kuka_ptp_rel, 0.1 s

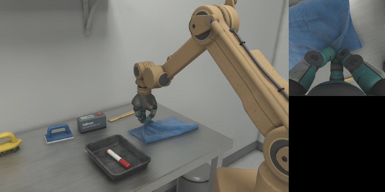R joints 53 53 129 0 90 -44, 426 -521 74, 0 0 -100, 99 -15 0, 1, tips 0 -14 120, 9 5 119, -7 4 118. Torso joints 190. Camera 296 486 568, 12 -93 -36, -99 -13 1

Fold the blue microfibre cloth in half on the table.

PTP_REL {A1 -0.53, A2 0.46, A3 -0.51, A4 0.02, A5 -0.01, A6 -1.45}
GRIP(0.3)
